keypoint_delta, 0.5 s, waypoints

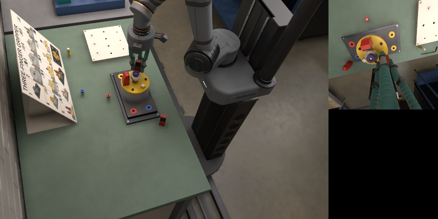R 14 989 880, 0 100 0, -76 0 65, 29. Base. Camera 1138, 10 82 56, 99 -12 0

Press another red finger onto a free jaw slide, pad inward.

R499522500496501503509501494
